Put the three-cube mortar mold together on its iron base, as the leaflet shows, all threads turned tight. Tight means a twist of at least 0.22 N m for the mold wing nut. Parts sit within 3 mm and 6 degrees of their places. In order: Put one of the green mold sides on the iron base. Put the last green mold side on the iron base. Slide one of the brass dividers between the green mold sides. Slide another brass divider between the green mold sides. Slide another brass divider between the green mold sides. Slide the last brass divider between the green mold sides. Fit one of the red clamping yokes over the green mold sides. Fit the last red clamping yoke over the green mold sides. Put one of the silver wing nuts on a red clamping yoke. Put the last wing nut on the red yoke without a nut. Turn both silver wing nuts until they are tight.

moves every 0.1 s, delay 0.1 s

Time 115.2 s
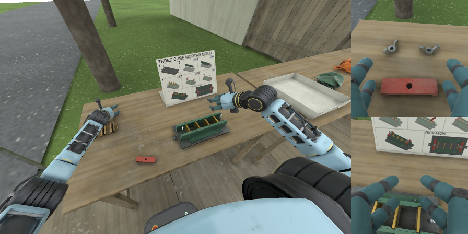C549 R551596361463564567587500549030t519477631i519523632m481523631r481477631e616583265 L397631376463556574590500544103t519560631i519440631m481440631r481560631e414591259

hold
hold
Lm500502500r500498500
Lm500510502r500491502
Lm500513503r500486503
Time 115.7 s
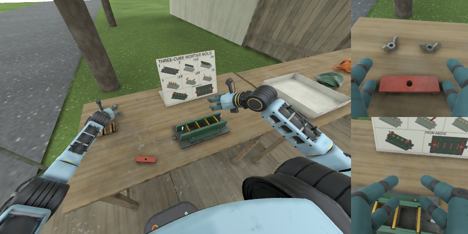C549 R551596361463564567587500549030t519477631i519523632m481523631r481477631e616583265 L397632376463556574590500544103t519560631i519440631m481441631r481558631e414591259

Lm500513502r500486502
Lm500514502r500486502
Lm500514501r500486501
hold
Lm500513501
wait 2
L506491498501502500500
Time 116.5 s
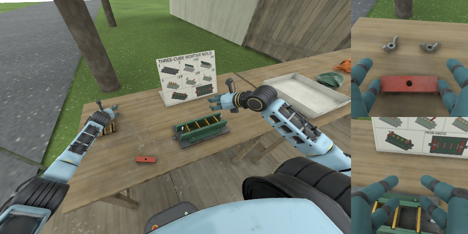C549 R551596361463564567587500549030t519477631i519523632m481523631r481477631e616583265 L397632376463556574590500544103t519560631i519440631m481449633r481551633e414591259

L515483495501506500500
L531477489500513500500
L547477482500520500500e478505477
L560480478500526500500e477505475
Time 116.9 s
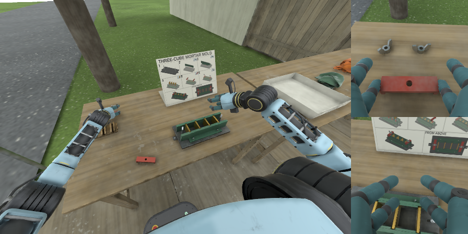C549 R551596360463564567587500549030t519477631i519523632m481523631r481477631e616583265 L404626374471556578594500535103t519560631i519440631m481449633r481550633e410593255

L567482476500529500500e478502477
L570485475500530500500e481500480
L571485475500531500500e483497485
L571486474500531499500e486495489
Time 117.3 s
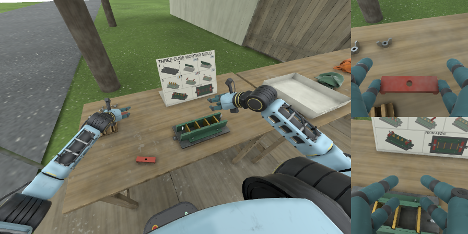C549 R551596361463564567587500549030t519477631i519523632m481523631r481477631e616583265 L425621367495556583600501506103t519560631i519440631m481449633r481550633e404593249

L571486474500531499500e488493494
L572485475500531499500
L572485475500531500500
L572485476500532500500
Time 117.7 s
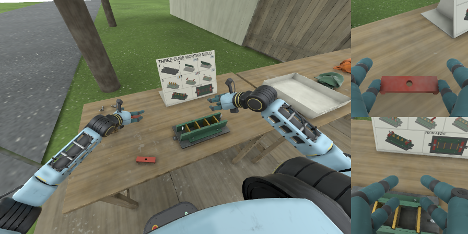C549 R551596361463564567587500549030t519477631i519523632m481523631r481477631e616583265 L447617360521556580597500474103t519560631i519440631m481449633r481550633e401592247

L571485476499532500500
L571484476500531499500
L572484476500531499500
L572484476500531499500e511488522
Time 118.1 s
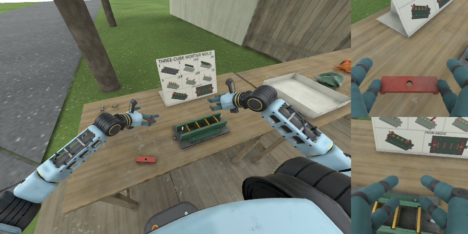C549 R551596361463564567587500549030t519477631i519523632m481523631r481477631e616583265 L470612353546556569583500445103t519560631i519440631m481449633r481550633e402589251

L572484476500531500500
L572484476500531500500
L572485477500531500500
L570488478500531500500
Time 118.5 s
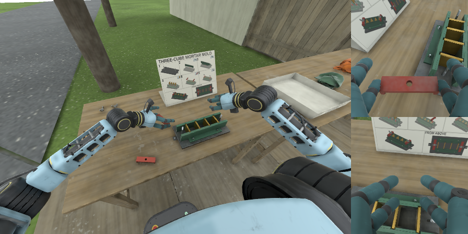C549 R551596361463564567587500549030t519477631i519523632m481523631r481477631e616583265 L492608346565556551562500421103t519560631i519440631m481449633r481550633e407586259

L566492479500529500500
L553500482500523499500
L537507487500516499500
L521508492
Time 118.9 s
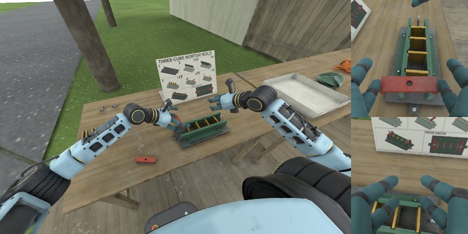C549 R551596360463564567587500549030t519477631i519523632m481523631r481477631e615583265 L510607340576556532538500408103t519560631i519440631m481449633r481550633e417586265

L509506495500505500500
L504502497500502500500
hold
hold
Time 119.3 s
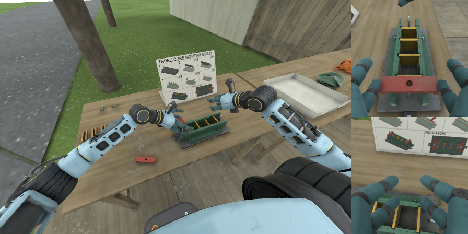C549 R551596361463564567587500549030t519477631i519523632m481523631r481477631e615583265 L512609339578556529535500406103t519560631i519440631m481449633r481550633e419586266

hold
L498504498502500497500
L497509498503499494500
L496513498503499493500
L496514498503499494500
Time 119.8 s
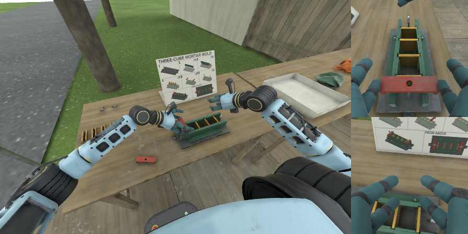C549 R551596361463564567587500549030t519477631i519523632m481523631r481477631e615583265 L512610339580553530535500406103t519560631i519440631m481449633r481550633e419589264

L497514499502499496500
L499514499
L500515499
L500515498
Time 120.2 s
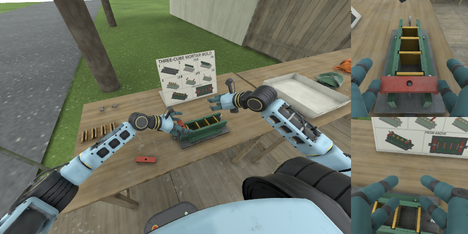C549 R551596361463564567587500549030t519477631i519523632m481523631r481477631e615583265 L512614339581549531536500407103t519560631i519440631m481449633r481550633e419592262

L500512498
hold
hold
hold
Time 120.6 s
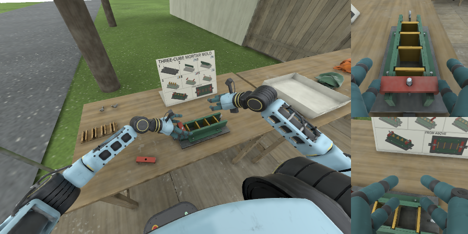C549 R551596361463564567587500549030t519477631i519523632m481523631r481477631e615583265 L512618339582548532536500407103t519560631i519440631m481449633r481550633e420593261

Lm500510501r500490501
Lm500503500r500497500
Lm500499500r500501500
hold
L499495499
L499489499
L500480499e494490506
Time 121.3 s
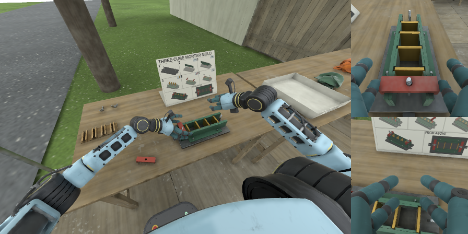C549 R551596361463564567587500549030t519477631i519523632m481523631r481477631e615583265 L512617338581549531536500407103t519560631i519440631m481447633r481552633e419593261

L500475499
L500474499m500497500r500502500
L499477499m500495499r500505499
L499485499m500494499r500506499
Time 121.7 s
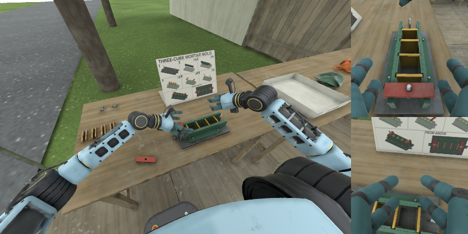C549 R551596361463564567587500549030t519477631i519523632m481523631r481477631e615583265 L512609339581549532536501407103t519560631i519440631m481446633r481554633e417589263

L500492499r500506499
L500497499m500496499r500504499
hold
hold
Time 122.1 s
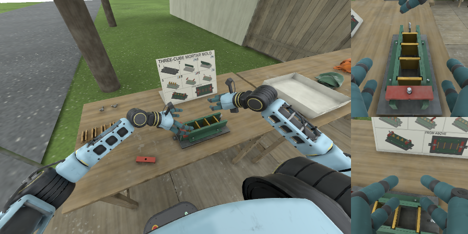C549 R551596361463564567587500549030t519477631i519523632m481523631r481477631e615583266 L512607339581549532536501407103t519560631i519440631m481441632r481559632e417589263

R491502493500497500500t500496500i500504499m500504500r500496500 L489499495500497500500r500501499
R481505486500493500500 L478498491500493501500
R467508477500489500500i500503500 L462496485499488501500
R456511470500485500500 L450495481499485502500
R448513465500483500500e502495506 L441494478499482502500
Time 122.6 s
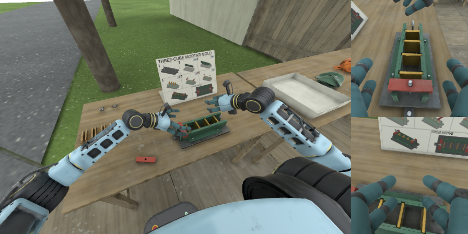C549 R545597357458564564584500555037t519473631i519527631m481527631r481473631e615583265 L504607336578550538543500410103t519560631i519440631m481440632r481560631e409589258

R444514462500481500500e502491511 L436494476499481502500
R442515461500480500500e502488517 L433494475498480502500
R442515460500479500500e501486523 L433494474498479502500
R441515460500479501500 L432494474498479502500
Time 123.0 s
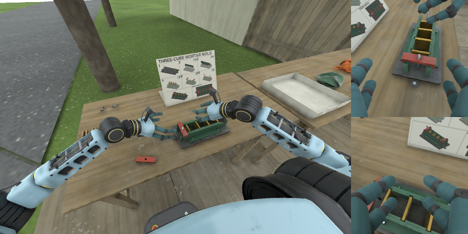C549 R528602346447564555572500570038t519473631i519527631m481527631r481473631e616580270 L485605330568552552560500420103t519560631i519440631m481440632r481560631e395587243

R442515460500479501500 L433494475498479502500
R442515460500480501500 L433494475498479502500
R443516461499480500500 L433494475497479502500e472474445
R442516461499480500500 L432494475497479502500e475468445
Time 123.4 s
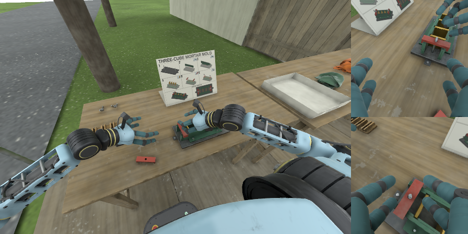C549 R510606333436564543555500583038t519473631i519527631m481527631r481473631e613580279 L464603323554554565577500436103t519560631i519440631m481440632r481560631e385582227

R441515461500479500500 L432494476497479502500e479463446
R440515460500478500500 L432494476497479502500
R439515460500478500500 L433493476498479501500
R439515460500478500500 L433493476498479501500
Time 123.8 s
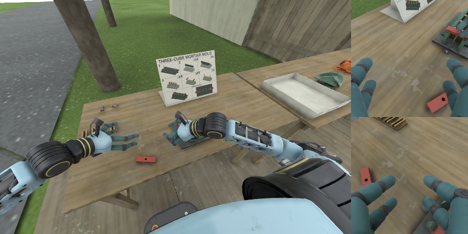C549 R492611322429564528537500593038t519473631i519527631m481527631r481473631e601594285 L443601316537557573589500455103t519560631i519440631m481440632r481560631e379571210

R440516460500479500500 L433494476498479501500
R443518462500480500500 L433494476497479501500
R449520466500482500500 L433494476497479501500
R461522474500486500500 L433493476497478501500
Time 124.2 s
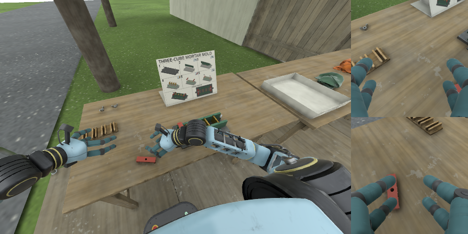C549 R474617310425564512516500599038t519473631i519527631m481527631r481473631e585604289 L422600309520559578597499475103t519560631i519440631m481440632r481560631e379555196

R474522482500491500500 L434493476497478501500
R486516489 L434493477497478501500
L435494477497479501500e515467475
R498504498 L437494478497480500500
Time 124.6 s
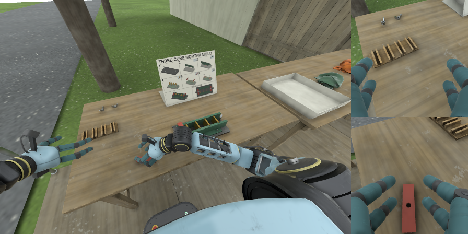C549 R465623304424564505506500600038t519473631i519527631m481527631r481473631e580607288 L401598302502562579600500498103t519560631i519440631m481440632r481560631e383541187

R500502499500499500500 L442494480498482500500
R500501500 L452495483498484500500
L462496487498487500500
L476497491
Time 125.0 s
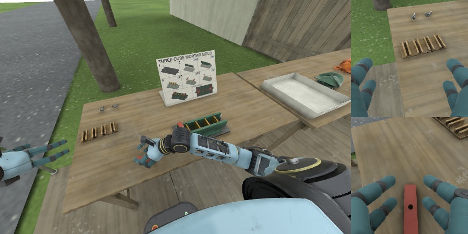C549 R465623304424564504505500600038t519473631i519527631m481527631r481473631e580607289 L383596296487564576599499517103t519560631i519440631m481440632r481560631e386535182

L487499495
hold
hold
hold
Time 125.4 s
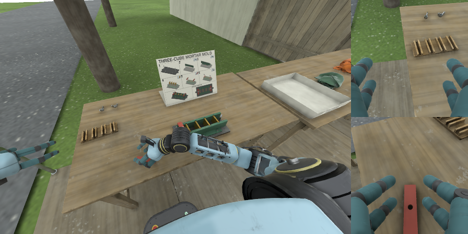C549 R465623304424564504505500600038t519473631i519527631m481527631r481473631e579607289 L378595294483564575598500522103t519560631i519440631m481440632r481560631e387534181

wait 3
R501500500
L502500500
hold
R501501500
hold
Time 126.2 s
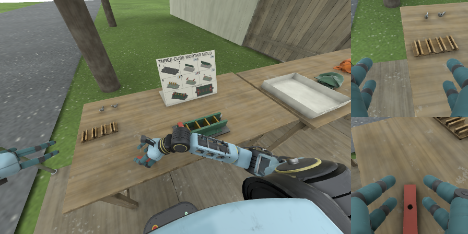C549 R465623304424564504505500600038t519473631i519527631m481527631r481473631e580607289 L378595294483564575598500522103t519560631i519440631m481440632r481560631e387534181

R501501500
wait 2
R501504500
R502509500
R502516500500501500500
R502521500
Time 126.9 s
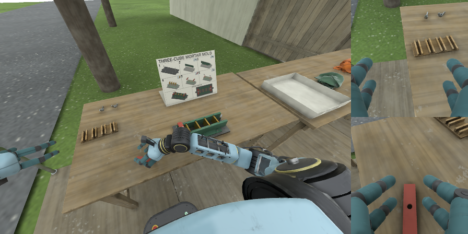C549 R465624304424564504505500600038t519473631i519527631m481527631r481473631e580607288 L378595294483564575598500522103t519560631i519440631m481440632r481560631e387534181

R502522500
R502519499
R501513499
R501507500
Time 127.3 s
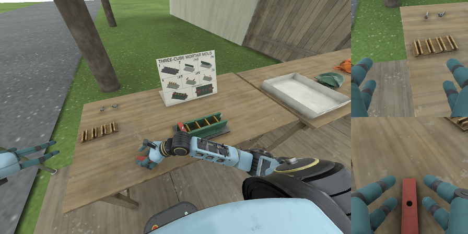C549 R465631304424564505506500600038t519473631i519527631m481527631r481473631e581608286 L378595294483564575598500522103t519560631i519440631m481440632r481560631e387534181

hold
hold
hold
Rm500492500r500507500
Rm500490499r500509499
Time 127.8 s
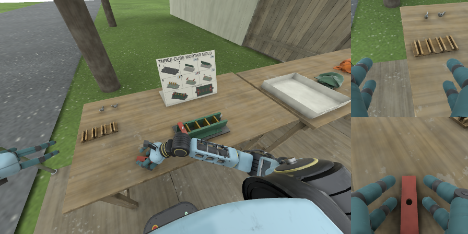C549 R465632304424564505506500600038t519473631i519527631m481527631r481473631e581608286 L378595294483564575598500522103t519560631i519440631m481440632r481560631e387534181

Rm500487497r500512497
Rm500488496r500512496
Rm500488496r500512496
Rm500488496r500512496
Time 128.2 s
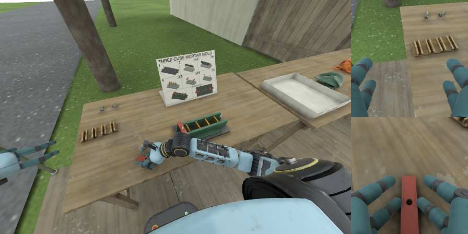C549 R465632304424564505506500600038t519473631i519527631m481517630r481482630e581608286 L378595294483564575598500522103t519560631i519440631m481440632r481560631e387534181

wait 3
R502491504500502501500
R504483511500503501500
R509476526500507500500
R513474541500511500500
R516475554501515500500
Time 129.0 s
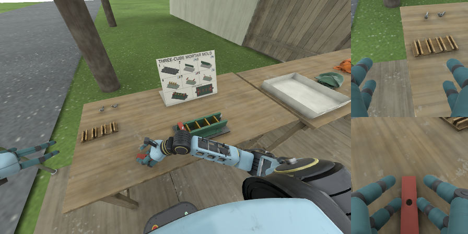C549 R467627309424564508510500599038t519473631i519527631m481517630r481482630e582606288 L378595294483564575598500522103t519560631i519440631m481440632r481560631e387534181

R518476561501517500500
R519478564501518500500
R520478565500519500500e500489515
R520479565500519500500
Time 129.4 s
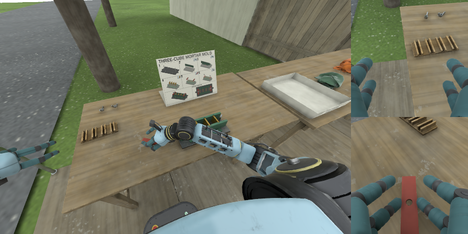C549 R472620327426564521527500596038t519473631i519527631m481517630r481482630e582603292 L378595294483564575598500522103t519560631i519440631m481440632r481560631e387534181

R520479565500519500500
R520479565501519500500
R519479565501518500500
R519479563501518500500
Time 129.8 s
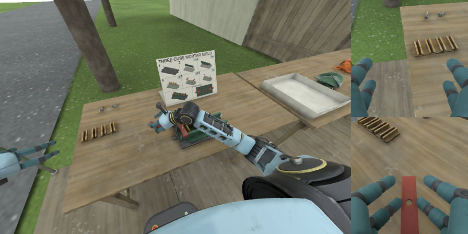C549 R478614348432564535546500589038t519473631i519527631m481517630r481482630e580601296 L378596294483564575598500522103t519560631i519440631m481440632r481560631e387534181

R517481558500517500500
R515484548500514500500
R511488536500511500500
R507492522
